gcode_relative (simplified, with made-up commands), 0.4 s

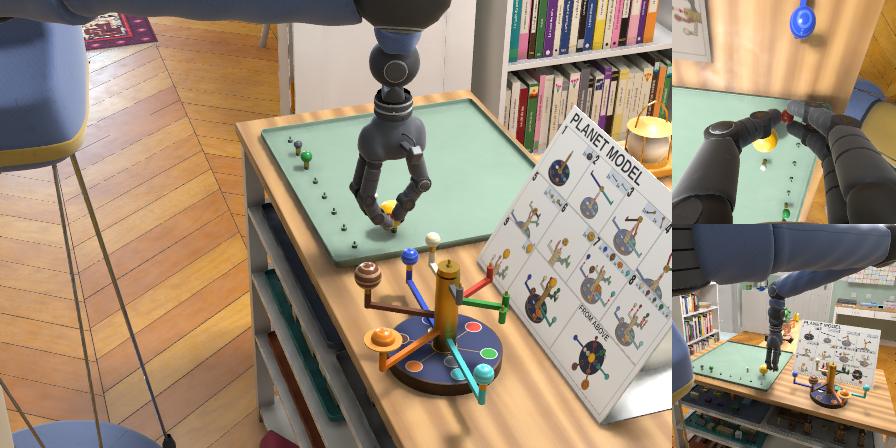R 637 -155 91, -1 -1 -100, -98 -18 1, 5, tips 0 -14 176, 15 12 178, -15 14 178. Base. Camera 273 -1669 1047, 15 83 -53, 98 -18 -1

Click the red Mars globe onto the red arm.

G91 G1 X55.3 Y-72.1 Z31.1 A0.0 B1.0 C0.0 S0.0
